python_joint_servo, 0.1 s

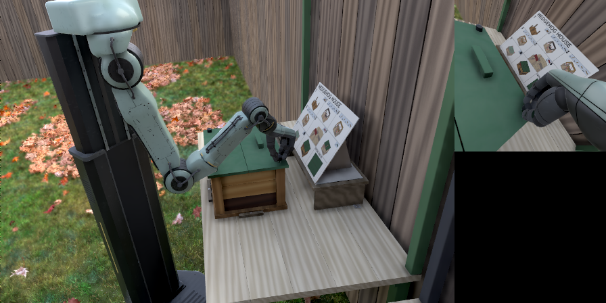R joints -51 8 123 15 -96 -19, 330 416 224, -1 0 -100, 25 97 0, 11, tips 19 39 149, 31 71 150, 7 68 150, -13 52 67. Torso joints 705. Base. Camera 944 -545 897, -59 64 -49, 77 63 -9
arm.servo_j([-0.882, 0.140, 2.144, 0.266, -1.684, -0.325])
arm.gripper.move(0.011)
arm.move_thumb(0.019, 0.039, 0.149)
arm.move_index(0.031, 0.071, 0.150)
arm.move_middle(0.007, 0.068, 0.150)
arm.move_ring(-0.013, 0.052, 0.067)
torso.move(0.705)
base.move(0.000, 0.000, 0.000)

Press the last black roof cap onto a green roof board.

arm.servo_j([-0.882, 0.131, 2.134, 0.265, -1.664, -0.330])
arm.gripper.move(0.000)
arm.move_thumb(0.021, 0.065, 0.140)
arm.move_index(0.028, 0.057, 0.145)
arm.move_middle(0.007, 0.057, 0.145)
